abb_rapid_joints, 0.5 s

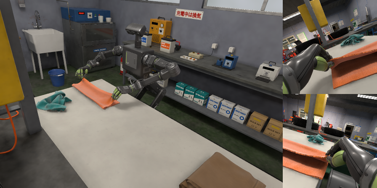R joints 15 67 -30 120 13 -17 76, 505 -218 863, 51 52 -69, 80 3 60, 0, tips 17 38 122, 22 48 125, 5 43 124, -12 47 122, -28 84 110. L joints -57 108 25 128 -34 -41 142, 491 253 869, 59 -33 -74, -78 -2 -62, 0, tips 16 -38 124, 22 -50 126, 4 -49 126, -13 -47 122, -28 -49 109. Torso joints 305. Base. Camera 1199 1222 1549, -64 -61 -47, -72 69 8
T_ROB_R: MoveAbsJ [14.7,66.8,-29.9,120.4,13.2,-17.1,75.9], vmax, fine, tool0;
T_ROB_R: g_MoveTo 0.0;
T_ROB_R: Set_thumb [16.6,38.0,122.2];
T_ROB_R: Set_index [21.6,48.1,125.0];
T_ROB_R: Set_middle [4.6,43.0,123.6];
T_ROB_R: Set_ring [-12.4,47.3,122.0];
T_ROB_R: Set_little [-27.6,83.5,109.8];
T_ROB_L: MoveAbsJ [-57.3,108.1,24.7,128.1,-33.8,-41.4,141.5], vmax, fine, tool0;
T_ROB_L: g_MoveTo 0.0;
T_ROB_L: Set_thumb [16.3,-38.2,124.4];
T_ROB_L: Set_index [21.7,-50.5,125.7];
T_ROB_L: Set_middle [3.8,-48.9,125.7];
T_ROB_L: Set_ring [-12.6,-47.1,122.0];
T_ROB_L: Set_little [-27.9,-49.0,109.3];
Set_torso [305.2];
Set_base [0.0,0.0,0.0];

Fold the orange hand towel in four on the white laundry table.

T_ROB_R: MoveAbsJ [-6.1,58.1,-14.3,121.6,-1.6,-10.3,75.9], vmax, fine, tool0;
T_ROB_R: Set_thumb [21.4,72.9,101.6];
T_ROB_R: Set_index [17.1,23.5,111.0];
T_ROB_R: Set_middle [5.3,34.3,117.9];
T_ROB_R: Set_ring [-12.4,48.1,122.1];
T_ROB_L: MoveAbsJ [-64.3,111.4,18.2,129.2,-50.0,-56.5,150.3], vmax, fine, tool0;
T_ROB_L: Set_thumb [21.9,-82.3,97.3];
T_ROB_L: Set_index [17.7,-23.4,110.7];
T_ROB_L: Set_middle [5.5,-35.0,117.3];
